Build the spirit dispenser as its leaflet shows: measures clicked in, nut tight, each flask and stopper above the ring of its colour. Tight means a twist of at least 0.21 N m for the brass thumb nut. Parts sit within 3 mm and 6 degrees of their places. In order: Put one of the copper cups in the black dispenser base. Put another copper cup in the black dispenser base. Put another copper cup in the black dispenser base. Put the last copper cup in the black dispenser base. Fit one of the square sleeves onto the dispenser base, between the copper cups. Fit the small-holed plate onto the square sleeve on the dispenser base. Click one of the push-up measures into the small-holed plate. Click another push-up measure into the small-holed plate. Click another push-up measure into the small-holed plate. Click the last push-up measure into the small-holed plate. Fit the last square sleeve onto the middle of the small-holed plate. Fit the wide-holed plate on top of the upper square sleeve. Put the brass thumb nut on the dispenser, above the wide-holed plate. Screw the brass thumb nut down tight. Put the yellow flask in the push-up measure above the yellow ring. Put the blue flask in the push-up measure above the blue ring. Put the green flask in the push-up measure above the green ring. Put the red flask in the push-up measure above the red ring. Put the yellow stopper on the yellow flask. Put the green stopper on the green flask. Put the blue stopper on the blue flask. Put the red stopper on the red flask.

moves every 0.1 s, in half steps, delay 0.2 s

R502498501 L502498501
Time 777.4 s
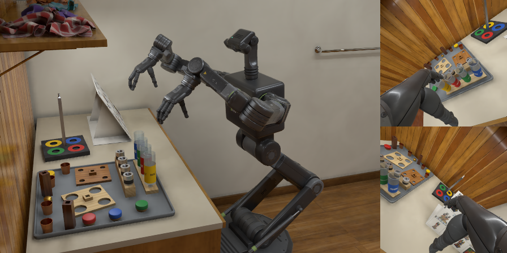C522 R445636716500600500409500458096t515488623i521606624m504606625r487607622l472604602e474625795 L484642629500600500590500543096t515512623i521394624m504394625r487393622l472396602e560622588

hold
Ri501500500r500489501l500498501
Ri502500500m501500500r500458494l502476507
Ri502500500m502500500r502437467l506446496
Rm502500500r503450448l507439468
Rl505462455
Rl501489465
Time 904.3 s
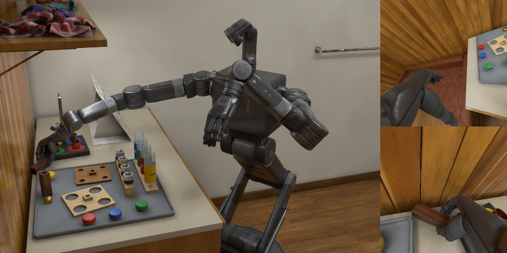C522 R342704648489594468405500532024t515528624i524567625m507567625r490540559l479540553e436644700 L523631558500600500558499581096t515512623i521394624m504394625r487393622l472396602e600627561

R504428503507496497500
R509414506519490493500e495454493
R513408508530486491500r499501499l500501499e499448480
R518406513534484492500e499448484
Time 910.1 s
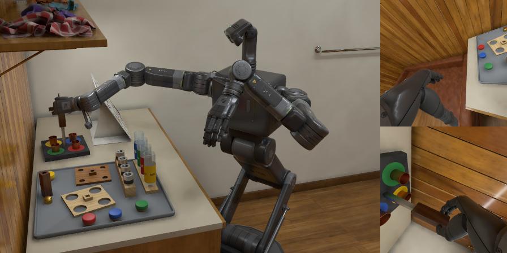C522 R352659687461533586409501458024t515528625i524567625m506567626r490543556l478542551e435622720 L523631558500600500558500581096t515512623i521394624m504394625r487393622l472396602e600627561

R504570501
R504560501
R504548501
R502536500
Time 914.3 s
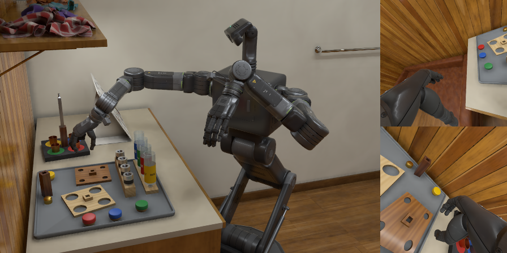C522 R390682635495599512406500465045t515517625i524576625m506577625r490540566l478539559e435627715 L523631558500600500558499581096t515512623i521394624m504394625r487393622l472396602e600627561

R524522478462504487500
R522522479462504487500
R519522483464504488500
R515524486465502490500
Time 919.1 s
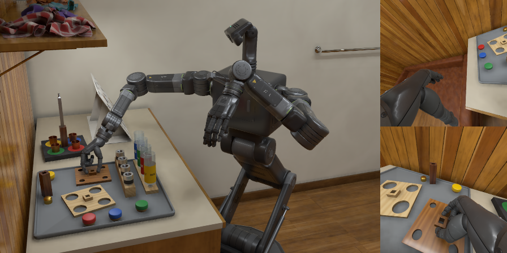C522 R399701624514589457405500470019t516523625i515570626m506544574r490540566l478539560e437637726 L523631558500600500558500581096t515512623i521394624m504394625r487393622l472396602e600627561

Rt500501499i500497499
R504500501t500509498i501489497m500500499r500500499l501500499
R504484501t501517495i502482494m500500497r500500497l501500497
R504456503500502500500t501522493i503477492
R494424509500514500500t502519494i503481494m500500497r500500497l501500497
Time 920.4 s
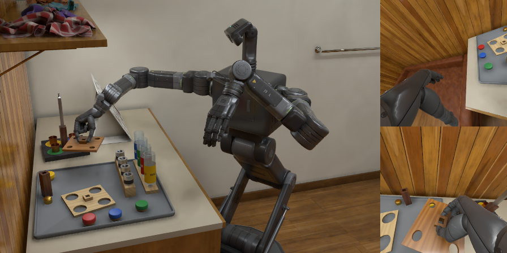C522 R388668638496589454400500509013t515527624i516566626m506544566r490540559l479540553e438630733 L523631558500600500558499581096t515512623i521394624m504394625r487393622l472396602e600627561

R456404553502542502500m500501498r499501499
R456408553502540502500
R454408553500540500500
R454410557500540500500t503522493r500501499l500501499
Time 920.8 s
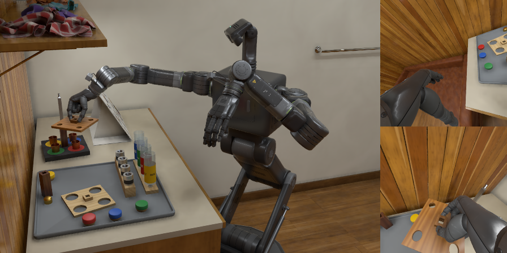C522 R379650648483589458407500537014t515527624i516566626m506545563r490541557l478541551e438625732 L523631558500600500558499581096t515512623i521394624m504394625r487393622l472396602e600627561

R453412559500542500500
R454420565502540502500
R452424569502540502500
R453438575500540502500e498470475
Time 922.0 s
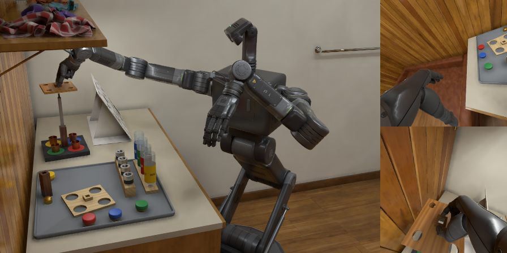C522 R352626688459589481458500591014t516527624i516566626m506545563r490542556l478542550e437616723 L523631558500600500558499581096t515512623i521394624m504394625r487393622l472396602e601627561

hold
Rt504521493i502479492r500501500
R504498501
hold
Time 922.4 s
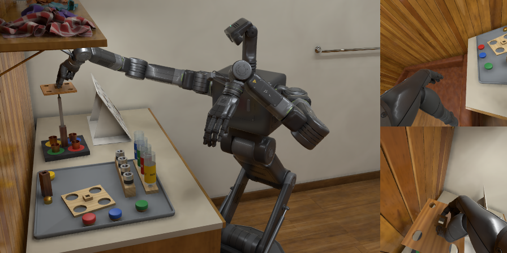C522 R352627689459589482459500591014t516527624i516566626m506545563r490542556l478542550e437616723 L523631558500600500558500581096t515512623i521394624m504394625r487393622l472396602e601627561

R504496501
Rt501521494
hold
hold
hold
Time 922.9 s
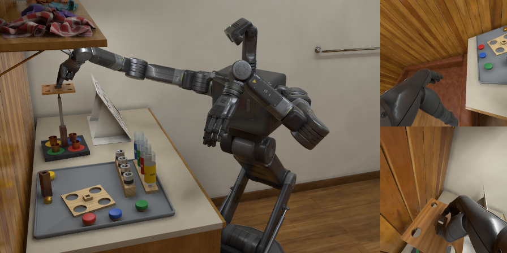C522 R352627689459589482459500591014t518527624i515565625m506545563r490543556l478542550e437617723 L523631558500600500558499581096t515512623i521394624m504394625r487393622l472396602e601627561

R506494501
Rt500522493
hold
hold
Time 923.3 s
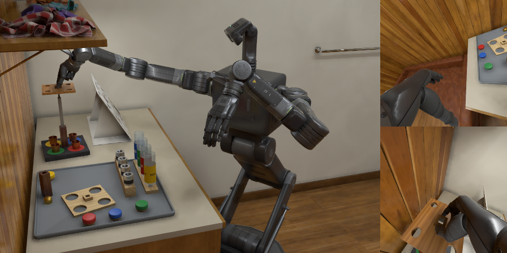C522 R352627689459589482459499591014t518526624i515565625m506545563r490543556l478542550e437617723 L523631558500600500558499581096t515512623i521394624m504394625r487393622l472396602e601627561

R502498500500498500500
R502502502500496500500
R502504502500494500500
R502504502502494500500t500521494
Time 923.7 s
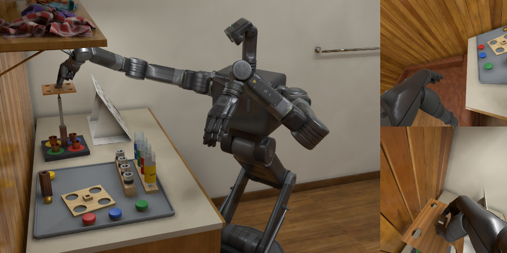C522 R352627689459589482459500591014t517526624i515565625m506545563r490543556l478542550e437617723 L523631558500600500558499581096t515512623i521394624m504394625r487393622l472396602e601627561

R502504500502494500500
R502506500502494500500
R502510500
R504512503500496500500
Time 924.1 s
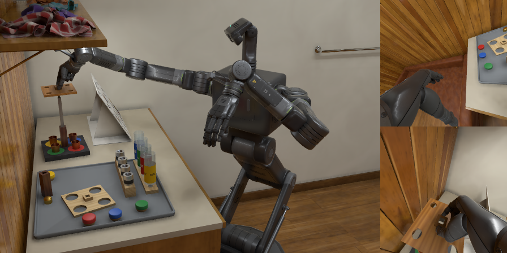C522 R352629689460590481454499589014t516526624i515565625m506545563r490543556l478542550e437618725 L523631558500600500558500581096t515512623i521394624m504394625r487393622l472396602e601627561

R504514503
R504514503
R504516499
R504516499
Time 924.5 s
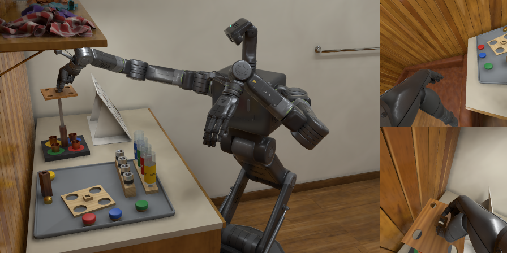C522 R352632689460590480453499588014t516526624i515565625m506545563r490543556l478542550e437619727 L523631558500600500558499581096t515512623i521394624m504394625r487393622l472396602e601627561

R502514500
R502514502
R504520501
R504528501
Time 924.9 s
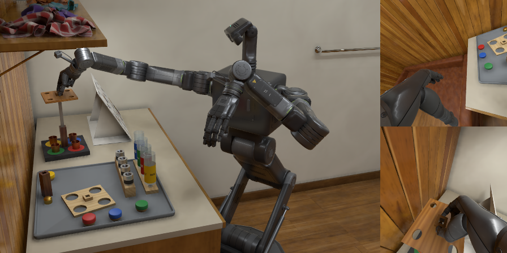C522 R352637689460590480453499588014t516526624i515565625m506545563r490543556l478542550e437621728 L523631558500600500558499581096t515512623i521394624m504394625r487393622l472396602e601627561

R504540501
R504552501
R504562501
R504568501t500522493
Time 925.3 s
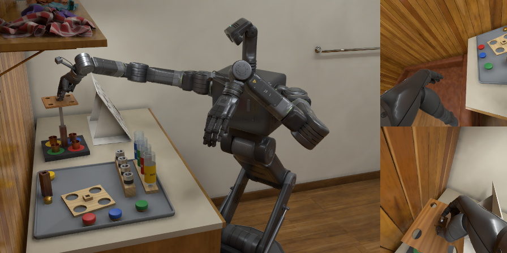C522 R352643689460590480453499588014t516526624i515565625m506545563r490543556l478542550e437623729 L523631558500600500558499581096t515512623i521394624m504394625r487393622l472396602e601627561

R504570501
R504570501
R504564501e501510506
R504556501e501508504
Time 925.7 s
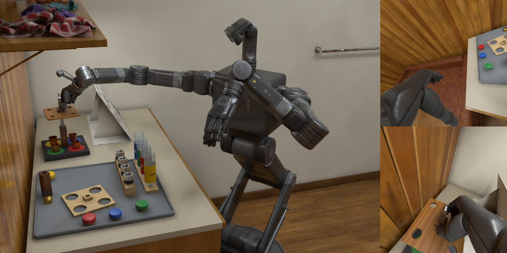C522 R352658689460590480453499588014t516526624i515565625m506545563r490543556l478542550e438627732 L523631558500600500558499581096t515512623i521394624m504394625r487393622l472396602e601627561

R504544501e500504502
R504534501
R504520501
R504512501
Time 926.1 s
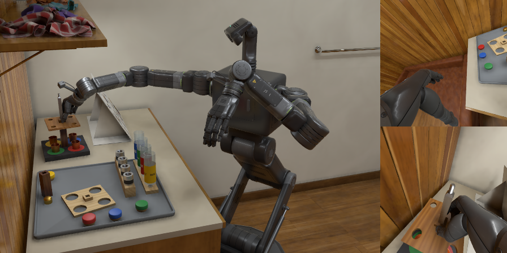C522 R352669689460590480453499588014t516526624i515565625m506545563r490543556l478542550e438628733 L523631558500600500558499581096t515512623i521394624m504394625r487393622l472396602e601627561

hold
R504500503
hold
hold
R502500500502500500500t500511497i502489497
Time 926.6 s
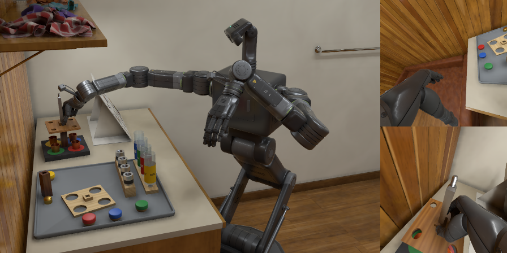C522 R352672689460589480453499588014t516526624i515565625m506545563r490543556l478542550e438629733 L523631558500600500558500581096t515512623i521394624m504394625r487393622l472396602e600627561

Rt499500500i500499500
R502498500t500499500i500501500
Rt500498500i500501500
R502496500t499498500i500502500
R502494500t499497500i500502500
R504488501t499491500i500509500m500499504r500499502l500499503
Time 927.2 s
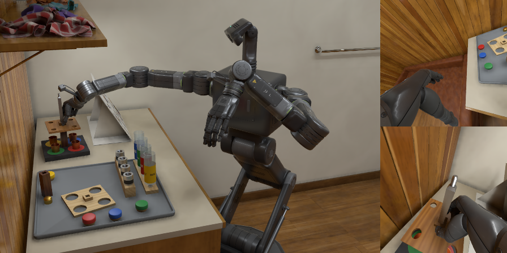C522 R352672689460590480453498588017t517524624i515568625m506545563r490543556l478542550e438629733 L523631558500600500558499581096t515512623i521394624m504394625r487393622l472396602e600627561

R504478501t498490500m500500506r500498506
R504466501t499495500m500500506r500499505l501498506
R502458500m500500506r500499503l500499503
R502458500m500499505r500500502
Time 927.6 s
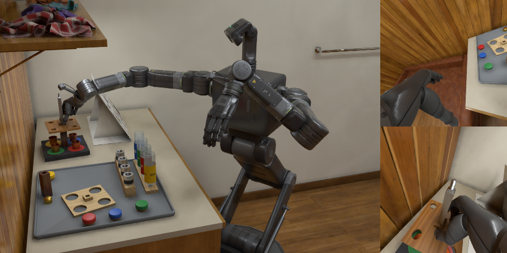C522 R352670689460590481453498588029t515516624i515576625m506544568r490541560l478541553e438629733 L523631558500600500558499581096t515512623i521394624m504394625r487393622l472396602e600627561

R502466500t500501500m500499504r500500502l500500502
R502478500r500500502
Rr500500502
Rr500500502l501500502
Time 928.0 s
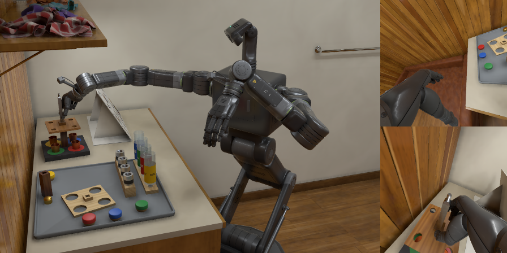C522 R352663689460590481453498588029t515516624i515577625m506544573r490541563l478540557e438628733 L523631558500600500558500581096t515512623i521394624m504394625r487393622l472396602e600627561

R504496501
Rr500499501
Rt500499500i500502500m500500501
Rt500493501i502509501m499501512
Rt500483501i505517501m498513533
Rt500476499i507524499m499542546
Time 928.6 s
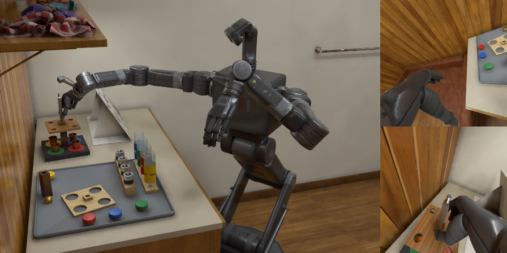C522 R352662689460590481453498588029t515516624i515577625m506543574r490540566l479540559e438627733 L523631558500600500558499581096t515512623i521394624m504394625r487393622l472396602e600627561

Rt500479498i506516499m501555536
Ri504511498m502545518
Rm502526503
hold
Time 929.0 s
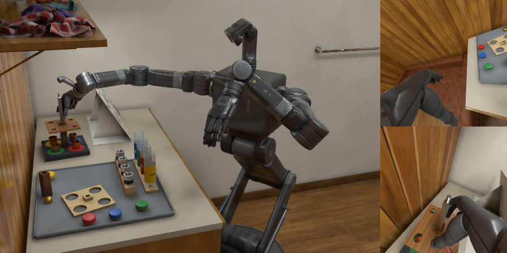C522 R352662689460590481453498588083t515493624i522602625m505580623r490540566l479540559e438627733 L523631558500600500558499581096t515512623i521394624m504394625r487393622l472396602e600627561

Rt500499500m500505499
R502494500t500506501i500497501m500499499
R502470500500498500500t500511502i500492501m500493500
R502440498500494500500t500514501i500488501m500488500
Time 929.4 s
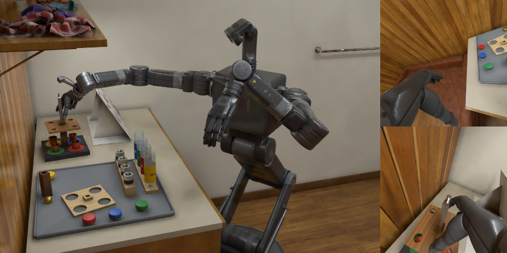C522 R352662689460590481453498588096t515488623i523605625m507606626r490540566l479540559e438627733 L523631558500600500558500581096t515512623i521394624m504394625r487393622l472396602e600627561

R502408498500490500500t500511500m500488500
R501390496500488498500t500506500m500488500
R497380491501484496500i501494499m500488500
R497382483503480496500t500502498i501491499m500490500e496458467 Le500500500
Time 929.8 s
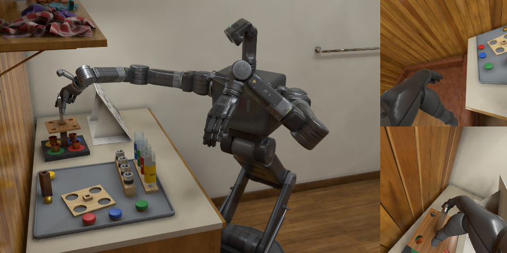C522 R352653689461590479450498586077t515501626i523592627m506594625r490540566l479540559e438626732 L523631558500600500558499581096t515512623i521394624m504394625r487393622l472396602e600627561

R506400463502476498500t500508500i500490500m500495500
R523424439502474498500t500503500i500501500
R542470420505472497500t500510500i499498500m500494499r500501499l500500499
R557508414505470497500t500502500i500498500m500499500r500500501l500499500
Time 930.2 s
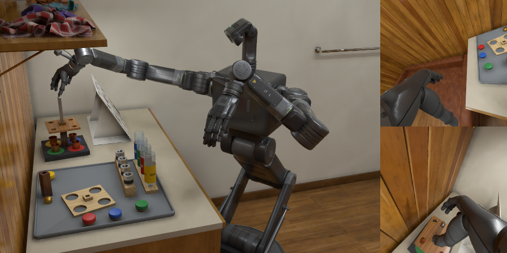C522 R351631685466591475439499579061t515507625i524583625m506582625r490540566l479540559e437618727 L523631558500600500558500581096t515512623i521394624m504394625r487393622l472396602e600627561

R569536414505468495500t500503500r500500501
R574542421505466495500
R580544424505464495500
R582544427505462497500e500512512
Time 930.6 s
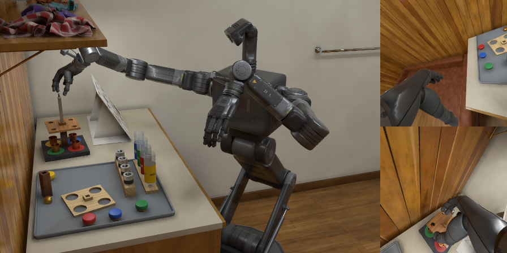C522 R361630668474592472424498565053t515513625i524582626m506580625r490540566l479539559e437618724 L523631558500600501558499581096t515512623i521394624m504394625r487393622l472396602e600627561

R583544427505460495500e499506506
R583542429505460495500e500506502
R585542429507460495500e499510496
R585540429507460497500e497508491
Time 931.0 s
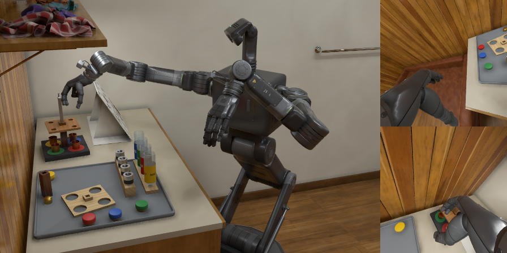C522 R377639653484594471410498543053t515513625i524581626m506581625r490540566l479539559e437621726 L523631558500600500558500581096t515512623i521394624m504394625r487393622l472396602e600627561

R587540430507460497500
R589540432507460497500
R591542432506460499500
R591540432506460499500
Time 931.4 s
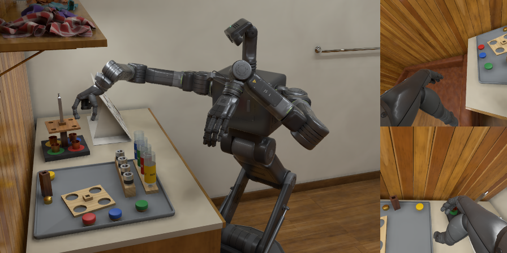C522 R394648639494596472401499517053t515513625i524581626m506581625r490540566l479539559e436623724 L523631558500600500558499581096t515512623i521394624m504394625r487393622l472396602e600627561

R590542434508462499500e494504462
R590542434506464499500e495502459
R588546436506466501500
R588550438506468501500
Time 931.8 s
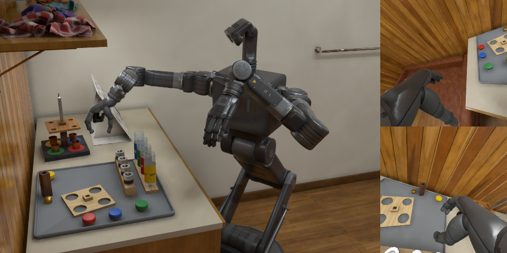C522 R412657625502597477401499489053t515513625i524581626m506581625r490540566l479539559e435624718 L523631558500600500558499581096t515512623i521394624m504394625r487393622l472396602e600627561

R580556445506470501500
R569562453504474501500
R548558468502480500500
R529546483502486500500e501512484
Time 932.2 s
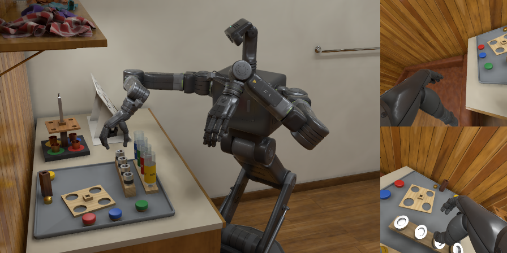C522 R430668613506598482405499467053t515513625i524581626m506581625r490540566l479539559e434627708 L523631558500600500558499581096t515512623i521394624m504394625r487393622l472396602e600627561

R513526494
R504510501
R502502502
hold
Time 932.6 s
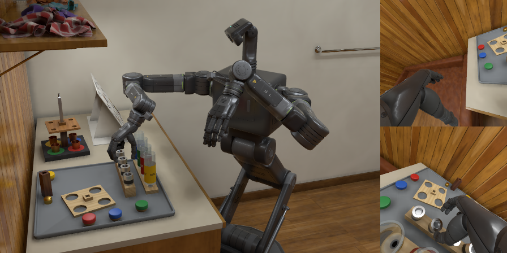C522 R436678608507599485410500457053t515513625i524581626m506581625r490540566l479539559e434630703 L523631558500600500558500581096t515512623i521394624m504394625r487393622l472396602e600626561

hold
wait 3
R500498502
hold
hold
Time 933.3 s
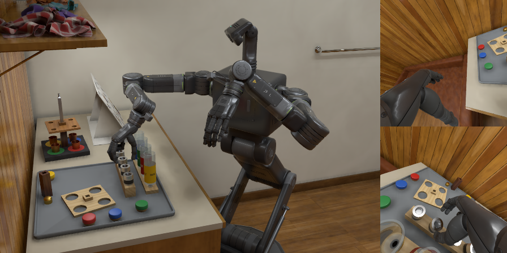C522 R436678609507599485409500458053t515513625i524581626m506581625r490540566l479539559e434630704 L523631558500600501558499581096t515512623i521394624m504394625r487393622l472396602e600627561

hold
R502514500i500499500m500499500
R502530500t500506499i500497499m500496499r500500499
R502540500t500501500i500498500m500499500r499500500
R502538500t500506500i500497500m500497500r500500499
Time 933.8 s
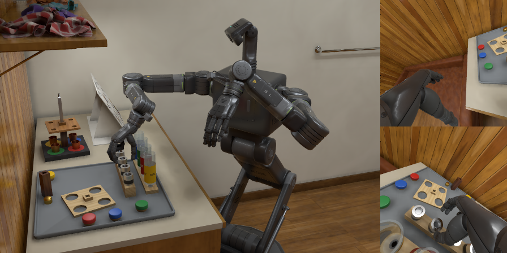C522 R436679609507599484409500458053t515513625i524581626m506581625r490540566l479539559e434630704 L523631558500600500558500581096t515512623i521394624m504394625r487393622l472396602e600627561

R502532500t500498500i500501500m500501500r500500501
R504524501i500501500m500501500
R502510500i500501500
Rt500499500
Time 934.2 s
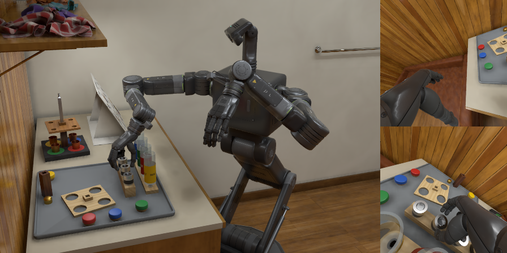C522 R436687609507599485409500458046t515517625i524578625m506578625r490540566l479539559e435634703 L523631558500600501558499581096t515512623i521394624m504394625r487393622l472396602e600627561

hold
hold
Rt500505500i500495500m500495500
hold
Rt500505500i500495500m500495500
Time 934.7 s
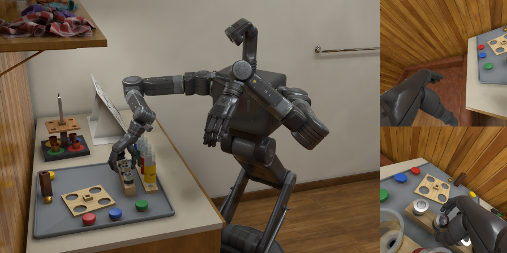C522 R436689608507599485409500458048t515515624i524578625m506578625r490540567l479539559e435635703 L523631558500600500558500581096t515512623i521394624m504394625r487393622l472396602e600627561

Rt500504500i500495500m500495500
Rt500504500i500495500m500495500
Rt500504500i500495500m500495500
Rt500499500i500495500m500495500
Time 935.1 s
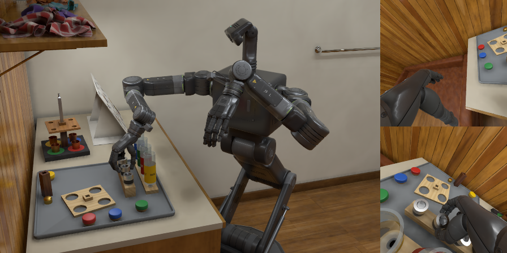C522 R436689608507599485409500458037t515520624i524572625m506572625r490540567l479539559e435635703 L523631558500600500558500581096t515512623i521394624m504394625r487393622l472396602e600627561

Rt500499500i500495500m500495500
Rt500506499i500498499m500498499r500500499
Rt501519496i499495498m500495498r500500497l500501498
Rt503530492i498490497m499491496l501500497
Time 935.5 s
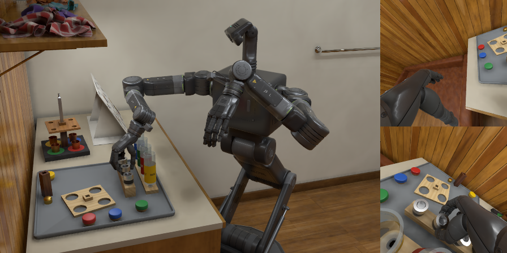C522 R436689608507599484409500458033t515519625i524567626m506567625r490540567l479539559e435635703 L523631558500600501558499581096t515512623i521394624m504394625r487393622l472396602e600627561

Rt503530491i498487496m499488495r500500497l501501497
Ri498485496m499487495r500500497l501501498
Rm500486495r500500497l501500498
Rr500500497l500500498
